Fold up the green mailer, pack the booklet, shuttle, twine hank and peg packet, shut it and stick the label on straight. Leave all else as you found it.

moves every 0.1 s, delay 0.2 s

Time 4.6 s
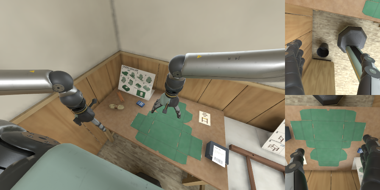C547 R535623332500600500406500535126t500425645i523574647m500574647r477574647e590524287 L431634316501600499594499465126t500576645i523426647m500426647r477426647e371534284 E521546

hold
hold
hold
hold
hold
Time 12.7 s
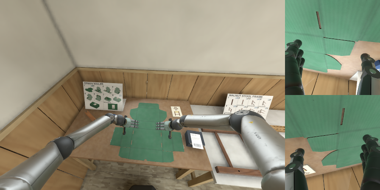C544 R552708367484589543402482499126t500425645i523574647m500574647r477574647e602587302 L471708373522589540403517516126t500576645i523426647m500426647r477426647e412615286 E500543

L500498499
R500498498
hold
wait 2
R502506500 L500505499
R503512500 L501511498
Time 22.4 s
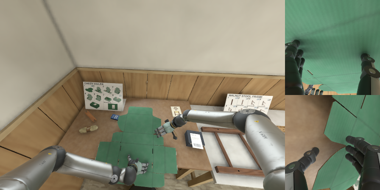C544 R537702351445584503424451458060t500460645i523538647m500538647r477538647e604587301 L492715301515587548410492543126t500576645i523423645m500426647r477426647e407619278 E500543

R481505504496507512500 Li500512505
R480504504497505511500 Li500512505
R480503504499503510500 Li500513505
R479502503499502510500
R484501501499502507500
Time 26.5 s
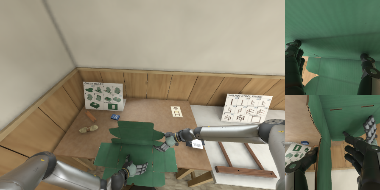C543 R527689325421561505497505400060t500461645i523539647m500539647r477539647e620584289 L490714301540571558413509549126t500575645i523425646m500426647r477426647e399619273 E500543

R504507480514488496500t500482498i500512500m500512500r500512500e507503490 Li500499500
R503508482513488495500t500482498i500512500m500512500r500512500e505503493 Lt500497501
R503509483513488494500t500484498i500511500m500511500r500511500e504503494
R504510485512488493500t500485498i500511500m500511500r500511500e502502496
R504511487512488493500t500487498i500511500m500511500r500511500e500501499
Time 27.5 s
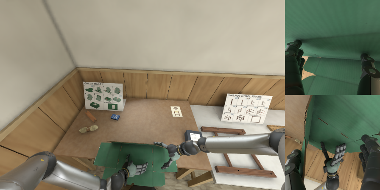C543 R533699308433574504545545423126t500419642i523573647m500573647r477573647e624586284 L490714302540571557413509549126t500575645i523426646m500426647r477426647e399619274 E500543

R502508499506490485500t500509504e493501508
R501506500506489485500t500508504
R501506501505489485500t500507503
R500507502503490484500
R498507504502491484500 Lt500497500i500499500
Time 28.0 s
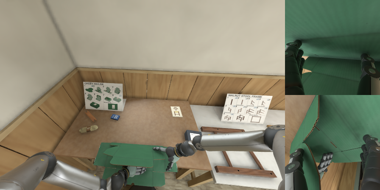C543 R536704306452588503570540440126t500426646i523574647m500574647r477574647e619586290 L491714302540571557413510549126t500576645i523426646m500426647r477426647e399619274 E500543

R497507505502491484500t500502501 L497510502498502497500
R497507505501491484500
R497508503500490484500t500502501
R496508502500491484500 L498510501t500497502
R496508499500494488500
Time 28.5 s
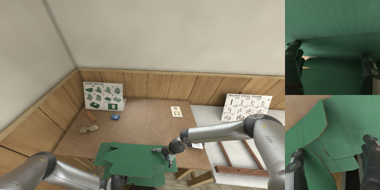C543 R536707309477597502587521455126t500425645i523574647m500574647r477574647e606585301 L490715302540571557413510549126t500576644i523426646m500426647r477426647e399619274 E500543

hold
R499506495t500507503
R499506495497498497500t500508503
R499506495
Rt500509504 Lt500497502
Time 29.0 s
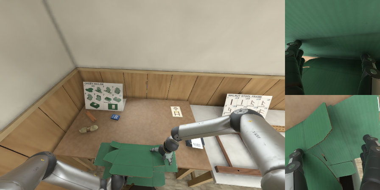C543 R535707310487599503590514460126t500422644i523574647m500574647r477574647e601586305 L491715302541571557413510549126t500576645i523426647m500426647r477426647e399619274 E500543

R499505494498499498500
R500503492497502503500t500510504
R502500490496505509500
R502497489496507514500
R503495490497509515500t500509504
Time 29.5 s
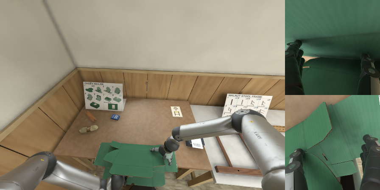C543 R535707310481598503588518456126t500423644i523574647m500574647r477574647e606586301 L491714301541571557414510549126t500576645i523426647m500426647r477426647e400619273 E500543

R502494492497509515500
R501493494497509516500
R499493497496510516500t500503501 Lt500497501
R497493499494511516500t500501500 Lt500497500
R496493501494511516500t500499499
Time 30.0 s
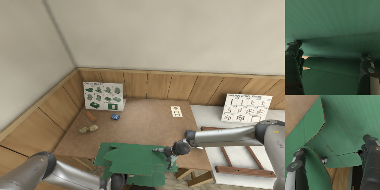C543 R536704306456590503572537441126t500430648i523574647m500574647r477574647e620586288 L491714302541571557414510549126t500576645i523426647m500426647r477426647e399619274 E500543

R497493501494511515500t500497499
R498493503493511513500t500496499
R499492507491512511500t500496499
R499491512489513508500t500498499 Lt500497502
R499491515488513505500t500498499
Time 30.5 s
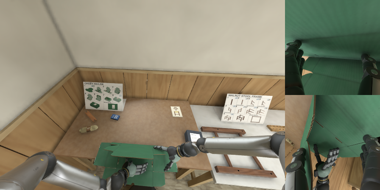C543 R534700307434575504546545423126t500427646i523574647m500574647r477574647e626588280 L491714302541571557414510549126t500576644i523426646m500426647r477426647e399619274 E500543

R499490517488513504500t500498499
R499491518487513504500t500498499e499497503 Lt500496502
R496493520487513503500t500499499e496499507
R494495523487513501500
R493496523487513501500
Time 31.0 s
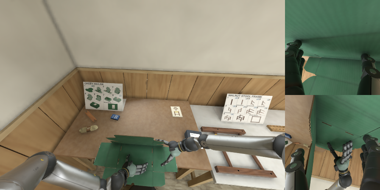C543 R534695315428570505521528406126t500424645i523574647m500574647r477574647e625588281 L491715302541571557414510549126t500576645i523426647m500426647r477426647e399619274 E500543

R496495523487513500500
R505495519487512496500
R515494516489511492500
R520494511491510488500
R521495505493508485500
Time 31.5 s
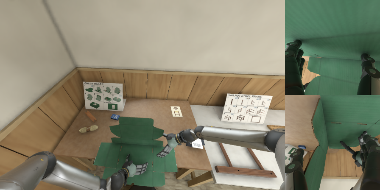C543 R534692327431572505498505400126t500424645i523574647m500574647r477574647e623586285 L491714302541571557414510549126t500576645i523426647m500426647r477426647e399619274 E500543

R520495503494507484500 Li500501500
R520495503494508484500 Li500501500
R517498505493510486500 Li500501500
R513501507492513489500 Li500500501
R511503509492515491500
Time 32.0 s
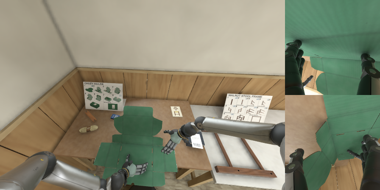C543 R546690330453588504481495402126t500424645i523574647m500574647r477574647e623580288 L491714302541571557414510549126t500576645i523426646m500426647r477426647e399619274 E500543

R509504509493515493500
R509505509493516493500
R509505508493516493500e491499510
R510504509493516493500 Li500500499
R510504509493516493500
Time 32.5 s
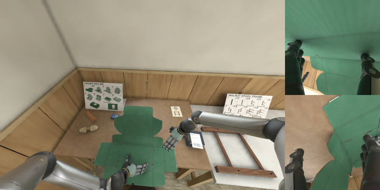C543 R552692334468595503452486413126t500424645i523574647m500574647r477574647e619580292 L491714302541571557414510549126t500576645i523426647m500426647r477426647e399619274 E500543

R510505509493516493500
R509505509493516493500
R508503509493516493500
R506502510494517493500
R505500510494517493500 Lt500496502i500501501
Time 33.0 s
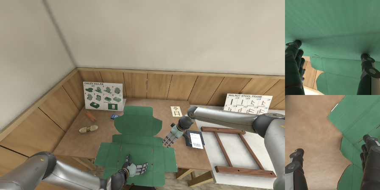C543 R558695339480598498427483434126t500424645i523574647m500574647r477574647e613582297 L491714302540571557414509549126t500576645i523426646m500426647r477426647e399619273 E500543

R503499511495517494500
R502498512496517494500
R503498511495518494500
R503498511495518494500
R503499511496517494500
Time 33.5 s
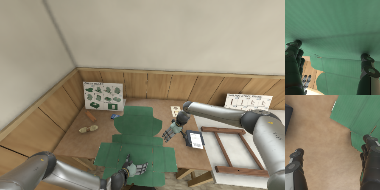C543 R561695345489599493408488462126t500424645i523574647m500574647r477574647e606583302 L491714302541571557414510549126t500576645i523426647m500426647r477426647e399619273 E500543

R503500511496517494500 Lt500496501
R503503512495517494500
R502509511495517494500
R501516510496515494500
R500526506498509496500
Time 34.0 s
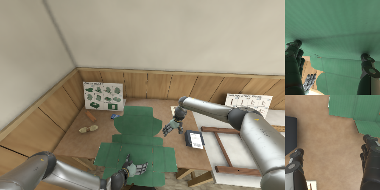C543 R563695350496599487400496495126t500424645i523574647m500574647r477574647e595586307 L491714302541571557414510549126t500576645i523426646m500426647r477426647e399619273 E500543

R499531502
R499521500 Lt500495502
R499506500501500500500
Li500502501
hold
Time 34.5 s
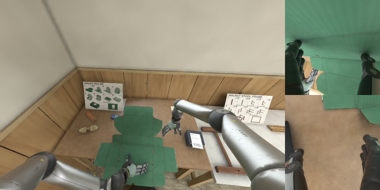C543 R564707352499599484400500506126t500424645i523574647m500574647r477574647e585592308 L491714301541571557414510549126t500576645i523425646m500426647r477426647e400619273 E500543

hold
hold
R500500501
hold
R500500501
hold
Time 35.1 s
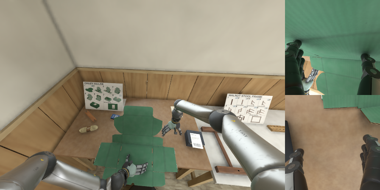C543 R564707353499599485400500507126t500424645i523574647m500574647r477574647e585592308 L491714301541571557414510549126t500576645i523426647m500426647r477426647e399619273 E500543

hold
hold
R487507496t500504501i500497500m500497500r500497500 Li500503501
R477514492t500506501i500495500m500495500r500495500
R479512483499499500500t500505500
R489505476t500504499i500496499m500496499r500496499
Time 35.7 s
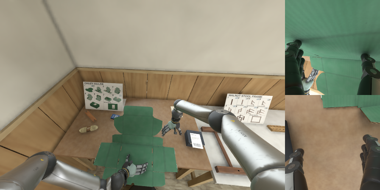C543 R560709352499599485400500507126t500426645i523572647m500572647r477572647e581595308 L490714301541571557414510549126t500576645i523426646m500426647r477426647e399619273 E500543

R495501472t500503499i500496499m500496499r500496499e524499492 Lt500495503
R497500471501500500500t500503500i500496500m500496500r500496500
R498500470502500500500t500503500i500495500m500495500r500495500
R499501470503500500500t500503500i500495500m500495500r500495500
R497499470505500500500t500503500i500495500m500495500r500495500
